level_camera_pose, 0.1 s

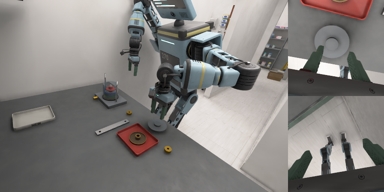R -48 343 1045, 0 100 0, -40 0 91, 110. L 111 384 575, 0 100 0, -66 0 75, 52. Base. Camera 461, 5 46 89, 99 -12 0
R488586511500600500460500591110 L528596394500600500434500575052 B500500500

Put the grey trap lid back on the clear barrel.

L530597392500600500434500575052
